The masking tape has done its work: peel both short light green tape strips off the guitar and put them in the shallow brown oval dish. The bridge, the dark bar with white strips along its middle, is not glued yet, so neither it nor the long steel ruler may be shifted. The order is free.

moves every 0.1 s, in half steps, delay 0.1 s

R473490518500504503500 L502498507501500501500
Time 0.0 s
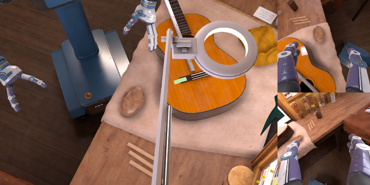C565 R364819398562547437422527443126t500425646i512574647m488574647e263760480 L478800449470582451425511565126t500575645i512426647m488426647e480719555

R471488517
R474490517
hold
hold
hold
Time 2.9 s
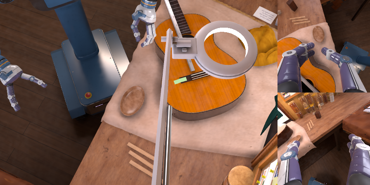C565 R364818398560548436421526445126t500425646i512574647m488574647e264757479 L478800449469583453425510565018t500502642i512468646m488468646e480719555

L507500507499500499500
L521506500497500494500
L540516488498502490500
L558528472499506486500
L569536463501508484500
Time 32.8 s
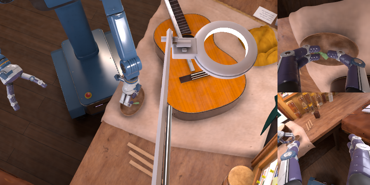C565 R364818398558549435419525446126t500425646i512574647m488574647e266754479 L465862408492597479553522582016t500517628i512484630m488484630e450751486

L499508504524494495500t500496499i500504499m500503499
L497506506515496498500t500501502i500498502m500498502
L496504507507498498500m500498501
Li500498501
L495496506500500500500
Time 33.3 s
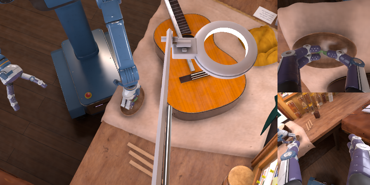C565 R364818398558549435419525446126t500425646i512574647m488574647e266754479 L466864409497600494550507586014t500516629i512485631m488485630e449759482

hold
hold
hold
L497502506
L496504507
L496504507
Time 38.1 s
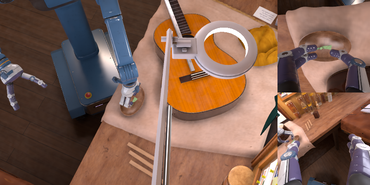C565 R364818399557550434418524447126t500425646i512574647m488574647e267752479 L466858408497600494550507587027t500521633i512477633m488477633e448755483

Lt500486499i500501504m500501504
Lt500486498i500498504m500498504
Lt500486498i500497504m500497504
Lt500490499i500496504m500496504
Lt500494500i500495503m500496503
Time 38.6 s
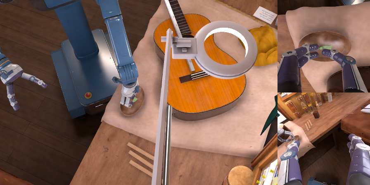C565 R364818398557550434418524447126t500425646i512574647m488574647e267752479 L466858408497600494550507587006t500502633i512479639m488479639e448755483

Lt500498501i500495503m500495503
Lt500500502i500495503m500495503
Lt500501502i500495503m500495503
L497492506t500502504i500495503m500496503
L497470506497496500500t500503506i500496503m500496503
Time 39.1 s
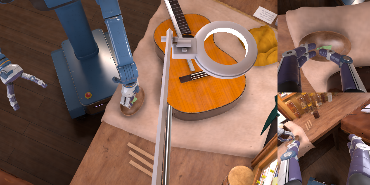C565 R364818398557550434418524447126t500425646i512574647m488574647e267752479 L466858408497600494550507587008t500497635i512472644m488472644e448755483

L497444506494492500500t500504506m500497502
L500416508493488502500t500504504i500499501
L506400511490484502500
L522394514487480502500
L539400516487478502500
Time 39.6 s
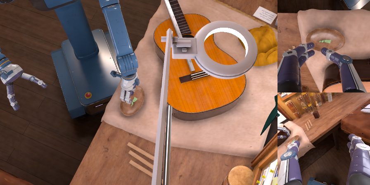C565 R364818398557550434418524447126t500425646i512574647m488574647e267752479 L467841409497599488542512590017t500502641i512467647m488468647e447743489

L560416520487476502500
L578434524487476502500
L592452529487478502500
L598466532489480501500
L602480533490480499500
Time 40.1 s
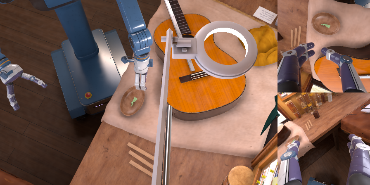C565 R364818398557549434419524447126t500425646i512574647m488574647e267753479 L484821413498597476522524595018t500502642i512467647m488467647e457731502

L605488533490482499500
L605496533490482499500
L606502534493484499500
L608506536493484499500
L606508534493484499500
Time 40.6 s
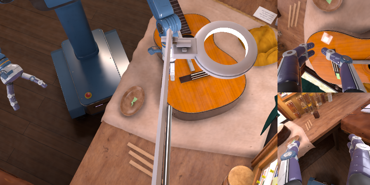C565 R364818399557549434419524447126t500425646i512574647m488574647e267753479 L512819420501594467506533594018t500502642i512467647m488467647e476732512

L606512534491484498500
L604516534491482498500
L601520535493482499500
L601526535493482499500
L594534534490480499500
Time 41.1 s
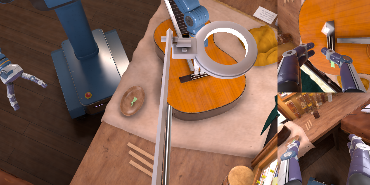C565 R364818399557549434419524447126t500425646i512574647m488574647e267752479 L540823427505592461492540591018t500502642i512467647m488467647e491742518

L582540531489480498500
L557538527490480499500
L528532520493484499500
L508516512494490497500
hold
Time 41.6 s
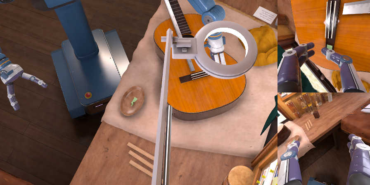C565 R364818399557550434418524447126t500425646i512574647m488574647e267752479 L559833431511588454478547585018t500502642i512467647m488467647e498753519

hold
hold
L499506510
L499514510
L499518510
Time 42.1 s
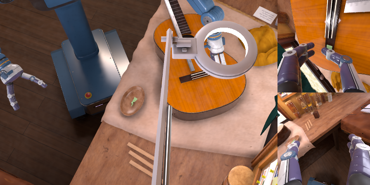C565 R364818399557550434418524447126t500425646i512574647m488574647e267752479 L559834431513587453477549584018t500502642i512467647m488467647e499753519

L499514510
L499512510
L498510511
L496508513
L496510513t500501501
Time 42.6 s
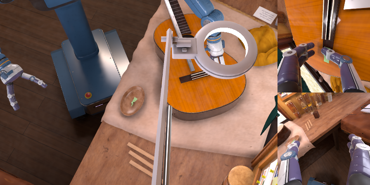C565 R364818399557550434418524447126t500425646i512574647m488574647e267752479 L559839431513587453477549584017t500501641i512467647m488467647e499756518

L498512511t500503503
L498512511t500507505
L499512510t500509506
Lt500513507
Lt500517507
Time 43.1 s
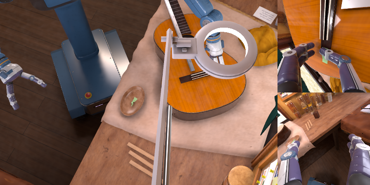C565 R363818399557549434419524447126t500425646i512574647m488574647e267752479 L559840431513587452477549584013t500497640i512467647m488467647e499756518

Lt500520508
Lt500521508
L498514511t500521508
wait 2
L499518513504500501500
L501516514t500518508
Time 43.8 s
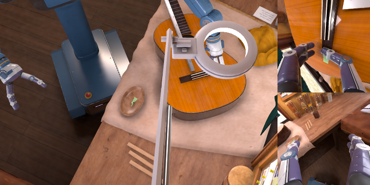C565 R363818399557549434419524447126t500425646i512574647m488574647e267752479 L559839431513587452477550584016t500501640i512467647m488467647e499756518

L504516514t500517508
L508516515t500516508
L511516518t500515508
L512518519t500514508
L512518519
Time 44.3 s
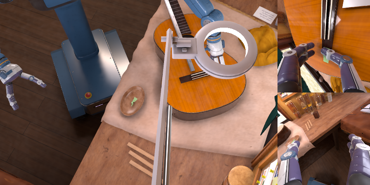C565 R363818399557549434419525447126t500425646i512574647m488574647e267752479 L560839431513587453478549584016t500501640i512467647m488467647e500757518

L512516519t500516508
L511516518t500518509
Lt500521509
Lt500523510
Lt500525509
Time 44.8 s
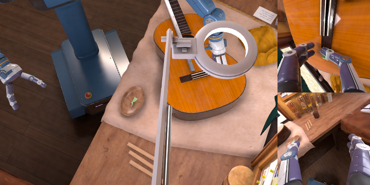C565 R363818399557549434419525447126t500425646i512574647m488574647e267752479 L562839432513587452478549584015t500500641i512467647m488467647e500758518

Lt500526509
Lt500525509
hold
Lt500524508
L500520518t500523508
L497520524504496504500
L494518527t500522508
L494516530506498503500
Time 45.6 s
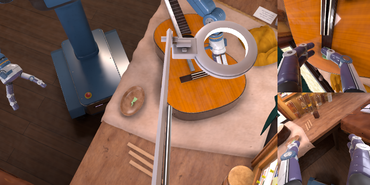C565 R363818399557549434419525447126t500425646i512574647m488574647e267752479 L562839433513587452477549584017t500501641i512467647m488467647e500757519

L494516530t500523508
L494516527
L496518526
L496518526t500522509
Lt500520509
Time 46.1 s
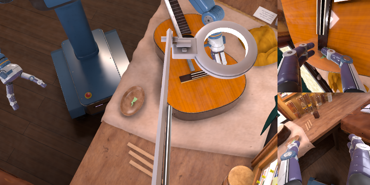C565 R363818399557549434419524447126t500425646i512574647m488574647e267752479 L561839436513587453477549584017t500502641i512467647m488467647e501755522

Lt500519509
Lt500518509
hold
L499514516t500520508
L499508513t500521508
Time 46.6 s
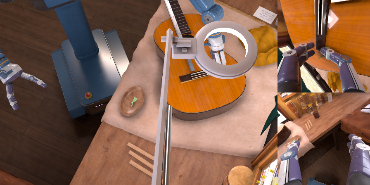C565 R363818399557549434419524447126t500425646i512574647m488574647e267752479 L561839437513587453477549584016t500500641i512467647m488467647e501754523

L499500513t500522508
L499492513t500521507
L499486516t500518505
L498478514t500508502
L499472513t500493497
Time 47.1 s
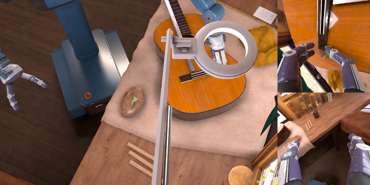C565 R364818398557550434418524447126t500425646i512574647m488574647e267752479 L561836437512588454476547585031t500516647i512467647m488467647e501753524

L499478513t500486495
Lt500487496
Lt500493497
hold
Lt500498499
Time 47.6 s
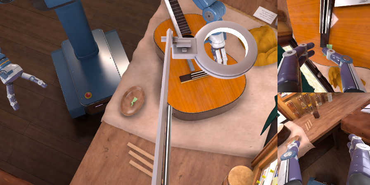C565 R364818398557550434418524447126t500425646i512574647m488574647e267752479 L561833437512588454476547585019t500503642i512467647m488467647e501751524

Lt500502500i500496499m500496499
L502494513503498497500t500519499i500501484m500501484
L508492512507496495500t500526493i500501484
L515492513514494494500t500527488i500503487m500503487
L521494516522492490500t500515489i500506495m500506495
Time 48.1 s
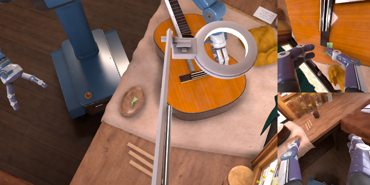C565 R364818399557550434418524447126t500425646i512574647m488574647e267752479 L562833438514589457476545586034t500521639i512470633m488470633e500752523

L521500516525490487500t500505493i500502499m500502499
L515506516525490487500t500499497i500506499m500505499
L505516518526490489500t500497501i500501500m500501500
L500526518528490490500t500499501i500507499m500507499
L495526517522492490500t500498500i500501500m500501500
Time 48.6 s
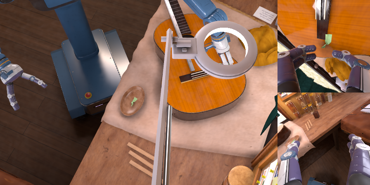C565 R364818399557550434418524448126t500425646i512574647m488574647e267752479 L568835439525595480473527592037t500528630i512474631m488474630e497757513

L488524519517494494500t500495498i500504499m500503499
L486518522t500499499i500499500m500499500
L483512522506498500500t500497498i500503499m500503499
L484506523503498500500t500500501i500499501m500499501
hold
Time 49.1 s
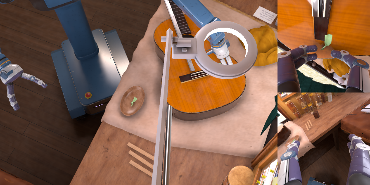C565 R364818399557550434418524447126t500425646i512574647m488574647e267752479 L569838438530595489471519594030t500525628i512478630m488477630e494764506

Lt500500501
Li500499500
hold
hold
L480508525
hold
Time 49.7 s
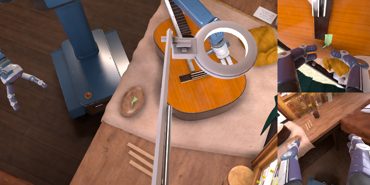C565 R364818398557550434418524447126t500425646i512574647m488574647e267752479 L569838439530595489471520594032t500525630i512476631m488476631e494764506

hold
hold
L484516521
L484522521
L484522521
